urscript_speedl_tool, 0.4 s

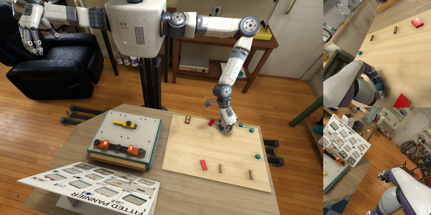R -469 321 593, 0 100 0, -21 0 -98, 96, tips 15 -12 123, 21 106 124, 4 106 125, -13 107 122, -28 104 102. L 343 749 448, 0 100 0, -46 0 89, 19, tips 15 -29 125, 23 -63 126, 6 -63 125, -10 -40 66, -21 -39 60. Base. Camera 772, 0 78 62, 100 1 0

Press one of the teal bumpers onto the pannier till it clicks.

speedl(in_tool([0.000, 0.000, 0.000, 0.00, 0.00, 0.00]), a=5) # right
rq_move(0) # right
set_thumb([0.000, 0.000, 0.000]) # right
set_index([0.000, 0.000, 0.000]) # right
set_middle([0.000, 0.000, 0.000]) # right
set_ring([0.000, 0.000, 0.000]) # right
set_little([0.000, 0.000, 0.000]) # right
speedl(in_tool([0.001, 0.000, -0.019, 0.00, 0.01, 0.01]), a=5) # left
rq_move(253) # left
set_thumb([0.004, -0.038, -0.014]) # left
set_index([-0.002, 0.019, -0.007]) # left
set_middle([0.000, 0.018, -0.007]) # left
set_ring([0.000, -0.001, -0.011]) # left
set_little([0.002, -0.003, -0.010]) # left
set_base([0.000, 0.000, 0.000])
